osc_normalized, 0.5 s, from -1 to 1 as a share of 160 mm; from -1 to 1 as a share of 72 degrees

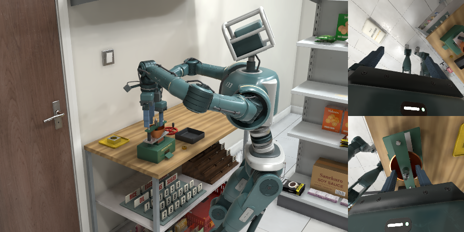R 478 -141 184, -1 0 -100, 91 -41 -1, 50. L 442 238 354, 0 0 -100, 0 -100 0, 110. Base. Camera 181 1635 904, 11 -93 -35, -99 -11 0

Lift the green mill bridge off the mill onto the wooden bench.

[0.000, -0.002, -0.057, 0.000, -0.003, 0.000, 0.09, 0.000, 0.000, 0.000, 0.000, 0.000, 0.000, -1.00, 0.000, 0.000, 0.000]
